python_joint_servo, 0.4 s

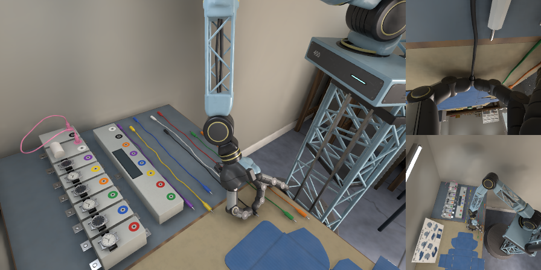R joints 2 68 22 113 27 23 138, 464 289 12, -38 45 -81, -87 -47 15, 4, tips 0 -17 158, 30 121 160, 0 11 160, -30 122 159. Torso joints 694. Base. Camera 756 662 612, -22 -76 -61, -97 21 9
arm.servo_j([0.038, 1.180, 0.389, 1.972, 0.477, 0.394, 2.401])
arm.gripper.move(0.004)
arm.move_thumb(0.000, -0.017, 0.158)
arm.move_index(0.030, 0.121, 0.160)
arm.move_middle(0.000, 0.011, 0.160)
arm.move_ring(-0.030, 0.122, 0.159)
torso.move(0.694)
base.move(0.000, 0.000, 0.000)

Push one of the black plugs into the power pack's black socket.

arm.servo_j([0.077, 1.041, 0.435, 2.082, 0.502, 0.342, 2.372])
arm.gripper.move(0.000)
arm.move_thumb(0.000, -0.011, 0.155)
arm.move_index(0.030, 0.114, 0.165)
arm.move_middle(0.000, 0.001, 0.155)
arm.move_ring(-0.030, 0.110, 0.168)
